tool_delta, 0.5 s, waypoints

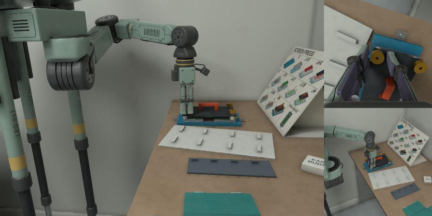R 74 275 902, -1 100 0, -12 0 99, 32. Base. Camera 339, -1 29 96, 100 4 0

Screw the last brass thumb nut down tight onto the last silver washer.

R500500500500500372500 B500500500
